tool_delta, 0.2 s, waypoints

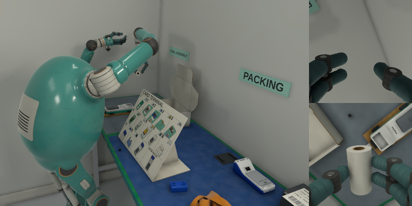R -86 362 1540, 0 100 -1, -98 0 20, 25, tips 0 -22 146, 12 21 146, -12 20 146. L -216 168 1740, 80 -23 56, -59 -46 66, 33, tips 0 26 146, 12 -24 147, -12 -25 147. Base. Camera 659, 1 35 94, 100 -4 0

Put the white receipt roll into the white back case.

R485553585500499470485t500506498i500495499m500496499 L500501500500500500499t500499500i500500500m500500500 B500500500
